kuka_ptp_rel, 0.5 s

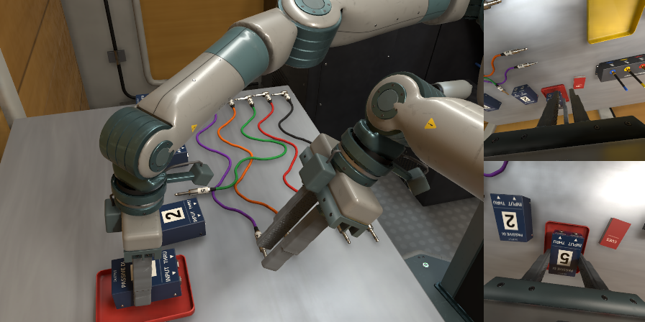R joints 92 -5 -111 29 -76 76 -139, 836 -27 51, 14 -2 -99, 14 99 0, 65. L joints 96 31 -95 117 60 -76 78, 661 68 142, 55 -13 -83, 22 98 0, 26. Torso joints 680. Camera 838 404 610, -29 -72 -63, -93 37 0

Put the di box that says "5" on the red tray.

R: PTP_REL {A1 0.37, A2 0.87, A3 -0.10, A4 1.98, A5 -0.13, A6 -0.28, A7 1.05}
R: GRIP(54.5)
L: PTP_REL {A1 -0.03, A2 -0.18, A3 0.05, A4 -0.04, A5 -0.02, A6 -0.10, A7 0.10}
